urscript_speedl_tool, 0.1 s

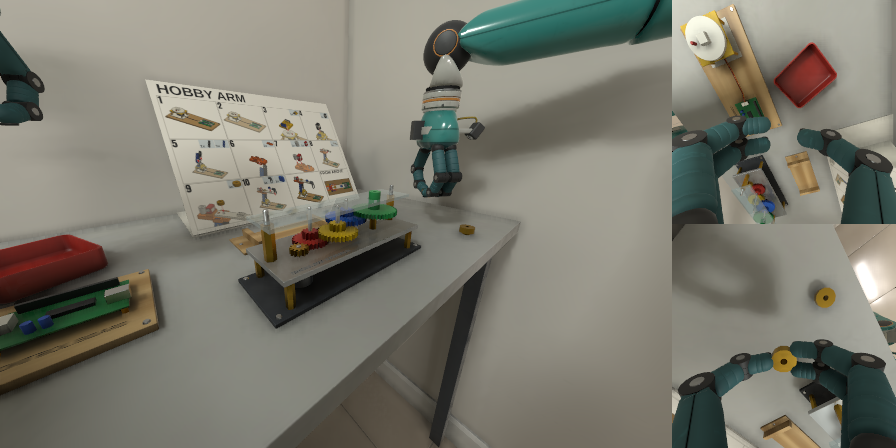R 178 96 428, 0 100 0, 13 0 -99, 15, tips 0 -19 129, 12 14 131, -12 13 131. L -313 -16 221, 0 100 0, -32 0 95, 26, tips 0 22 129, 12 -21 131, -12 -21 131. Base. Camera 937, 0 34 94, 100 0 0

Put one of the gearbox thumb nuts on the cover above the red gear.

speedl(in_tool([-0.183, 0.099, -0.153, 0.06, 0.00, -1.05]), a=5) # right
rq_move(254) # right
set_thumb([0.000, 0.000, 0.000]) # right
set_index([0.000, 0.000, 0.000]) # right
set_middle([0.000, 0.000, 0.000]) # right
speedl(in_tool([0.000, 0.000, 0.000, 0.00, 0.00, 0.00]), a=5) # left
rq_move(202) # left
set_thumb([0.000, 0.000, 0.000]) # left
set_index([0.000, 0.000, 0.000]) # left
set_middle([0.000, 0.000, 0.000]) # left
set_base([0.000, 0.000, 0.00])
